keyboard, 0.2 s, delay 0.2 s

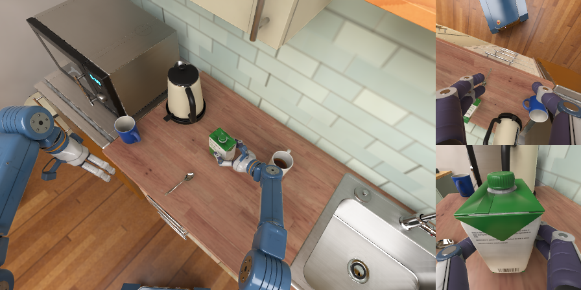R 77 826 441, -63 39 67, 72 -2 69, 54, tips 0 -39 145, 12 32 146, -12 32 146. L -308 655 270, 23 97 -2, -89 22 41, 80, tips 0 49 146, 12 -48 147, -12 -48 147. Camera 1830, 6 87 48, 100 -6 0

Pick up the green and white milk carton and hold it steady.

R> a41 r6 s9 k1 q4 x15 L> d3 f2 w2 i2 e7
